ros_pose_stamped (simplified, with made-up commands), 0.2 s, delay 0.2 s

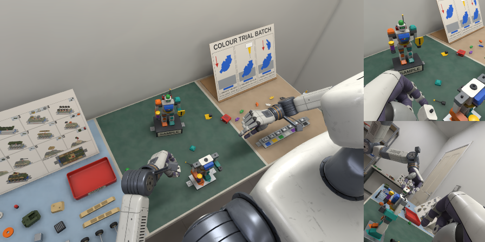R 386 -200 152, 6 71 -70, 6 70 71, 19, tips 15 23 124, 15 71 126, 7 43 74, -10 41 66, -21 39 59. L 379 123 170, -21 -53 -82, -93 36 0, 14, tips 15 -27 124, 15 -67 125, 7 -45 62, -10 -42 56, -22 -41 51. Base. Camera 40 340 960, 51 -34 -79, -50 -87 5
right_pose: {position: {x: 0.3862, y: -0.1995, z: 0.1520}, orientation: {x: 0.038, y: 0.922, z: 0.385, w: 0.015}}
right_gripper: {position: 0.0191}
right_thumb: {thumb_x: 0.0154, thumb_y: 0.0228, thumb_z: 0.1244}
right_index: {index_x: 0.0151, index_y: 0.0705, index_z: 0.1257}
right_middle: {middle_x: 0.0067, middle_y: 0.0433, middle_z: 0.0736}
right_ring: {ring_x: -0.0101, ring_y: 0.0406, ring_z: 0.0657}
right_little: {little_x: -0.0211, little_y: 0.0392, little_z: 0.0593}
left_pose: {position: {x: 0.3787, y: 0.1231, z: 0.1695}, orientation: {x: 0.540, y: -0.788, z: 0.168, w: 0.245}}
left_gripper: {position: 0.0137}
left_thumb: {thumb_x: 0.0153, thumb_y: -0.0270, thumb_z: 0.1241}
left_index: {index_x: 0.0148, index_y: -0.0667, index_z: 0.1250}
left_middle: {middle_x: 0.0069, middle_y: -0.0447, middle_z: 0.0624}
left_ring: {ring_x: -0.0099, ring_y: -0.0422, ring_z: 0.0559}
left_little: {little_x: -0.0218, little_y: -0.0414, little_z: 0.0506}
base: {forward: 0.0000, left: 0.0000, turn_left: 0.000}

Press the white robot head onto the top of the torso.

right_pose: {position: {x: 0.3862, y: -0.1997, z: 0.1520}, orientation: {x: 0.038, y: 0.922, z: 0.385, w: 0.015}}
right_gripper: {position: 0.0192}
right_thumb: {thumb_x: 0.0150, thumb_y: 0.0226, thumb_z: 0.1243}
right_index: {index_x: 0.0151, index_y: 0.0711, index_z: 0.1257}
right_middle: {middle_x: 0.0067, middle_y: 0.0434, middle_z: 0.0738}
right_ring: {ring_x: -0.0102, ring_y: 0.0406, ring_z: 0.0654}
right_little: {little_x: -0.0214, little_y: 0.0393, little_z: 0.0586}
left_pose: {position: {x: 0.3772, y: 0.0931, z: 0.1848}, orientation: {x: 0.418, y: -0.830, z: 0.165, w: 0.332}}
left_gripper: {position: 0.0000}
left_thumb: {thumb_x: 0.0153, thumb_y: -0.0400, thumb_z: 0.1201}
left_index: {index_x: 0.0169, index_y: -0.0530, index_z: 0.1212}
left_middle: {middle_x: 0.0069, middle_y: -0.0448, middle_z: 0.0624}
left_ring: {ring_x: -0.0099, ring_y: -0.0432, ring_z: 0.0559}
left_little: {little_x: -0.0214, little_y: -0.0414, little_z: 0.0504}
base: {forward: -0.0001, left: 0.0001, turn_left: 0.000}
